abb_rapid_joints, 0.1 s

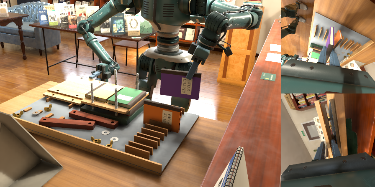R joints 39 48 -107 103 -65 -80 37, 435 -201 43, 100 8 0, 0 0 -100, 22. L joints 85 58 -80 72 104 -85 117, 542 366 225, 8 -33 -94, 97 25 0, 13. Torso joints 488. Base. Camera 1494 723 603, -78 -47 -42, -52 85 2
T_ROB_R: MoveAbsJ [38.7,47.5,-107.1,103.0,-65.5,-80.0,37.3], vmax, fine, tool0;
T_ROB_R: g_MoveTo 21.7;
T_ROB_L: MoveAbsJ [84.9,58.4,-80.2,71.7,103.7,-85.2,117.4], vmax, fine, tool0;
T_ROB_L: g_MoveTo 12.6;
Set_torso [487.6];
Set_base [0.0,0.0,0.0];

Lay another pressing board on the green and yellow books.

T_ROB_R: MoveAbsJ [39.2,47.2,-106.5,102.1,-64.9,-78.9,37.6], vmax, fine, tool0;
T_ROB_L: MoveAbsJ [84.9,58.5,-80.2,71.8,103.7,-85.2,117.4], vmax, fine, tool0;
T_ROB_L: g_MoveTo 0.0;
